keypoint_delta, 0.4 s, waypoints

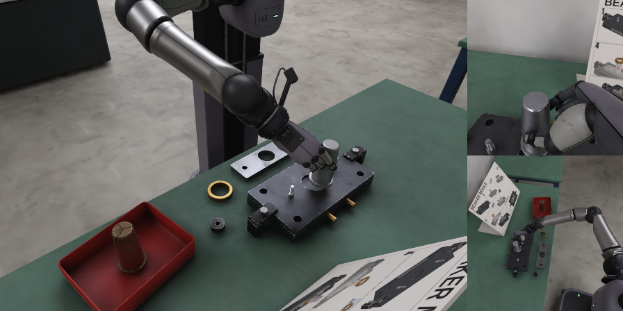R 175 407 483, 62 72 30, 42 1 -91, 19, tips 12 17 104, 12 60 105, 6 38 52, -8 36 47. Base. Camera 515, 0 64 77, 100 -1 0

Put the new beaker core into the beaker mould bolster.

R491503504499499500490499531t506535486i506465484m500500500r500499500 B500500500
